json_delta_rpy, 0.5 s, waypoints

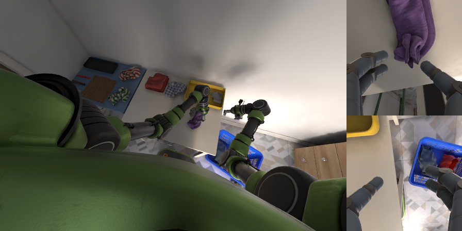R 544 -286 872, 14 0 -99, 2 -100 0, 65, tips 0 -42 145, 12 40 147, -12 40 146. L 455 -41 857, -24 18 -95, -51 -86 -4, 50, tips 0 34 145, 12 -33 147, -12 -33 147. Base. Camera 90 16 1670, 37 12 -92, 31 -95 0

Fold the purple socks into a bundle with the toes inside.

{"right": {"position": {"x": -0.3, "y": 0.6, "z": 0.3}, "grip": 0.52, "thumb": {"thumb_x": 0.0, "thumb_y": 0.4, "thumb_z": -0.1}, "index": {"index_x": 0.0, "index_y": -0.1, "index_z": -0.1}, "middle": {"middle_x": 0.0, "middle_y": -0.2, "middle_z": -0.1}}, "left": {"position": {"x": -56.7, "y": 191.7, "z": 17.3}, "rotation": {"roll": -20.1, "pitch": -24.2, "yaw": 20.2}, "thumb": {"thumb_x": 0.0, "thumb_y": 0.0, "thumb_z": -0.1}, "index": {"index_x": 0.0, "index_y": 0.1, "index_z": -0.1}, "middle": {"middle_x": 0.0, "middle_y": -0.3, "middle_z": 0.0}}, "base": {"forward": 0.0, "left": 0.1, "turn_left": 0.0}}
